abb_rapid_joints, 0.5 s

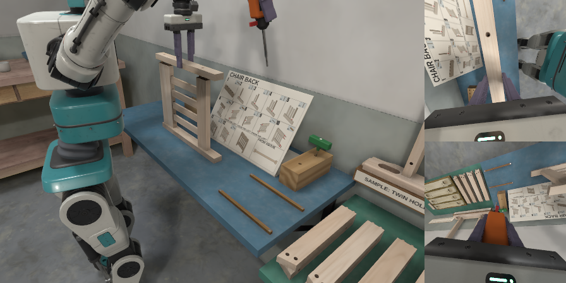R joints 146 52 -103 91 -76 107 -138, 463 -337 519, 41 -13 -90, 13 99 -8, 42. L joints 118 24 -92 100 -63 95 3, 391 62 331, 0 0 -100, -96 -27 0, 38. Torso joints 398. Base. Camera 101 -909 563, 33 81 -49, 93 -38 1
T_ROB_R: MoveAbsJ [146.4,51.8,-103.1,91.0,-76.2,106.7,-137.7], vmax, fine, tool0;
T_ROB_R: g_MoveTo 41.8;
T_ROB_L: MoveAbsJ [117.5,23.9,-91.6,100.5,-63.4,94.9,2.7], vmax, fine, tool0;
T_ROB_L: g_MoveTo 37.7;
Set_torso [397.7];
Set_base [0.0,0.0,0.0];

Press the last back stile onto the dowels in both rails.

T_ROB_R: MoveAbsJ [146.4,51.6,-103.1,90.8,-76.1,106.8,-137.8], vmax, fine, tool0;
T_ROB_R: g_MoveTo 31.8;
T_ROB_L: MoveAbsJ [116.7,24.1,-92.0,101.3,-64.2,94.1,3.1], vmax, fine, tool0;
T_ROB_L: g_MoveTo 0.8;
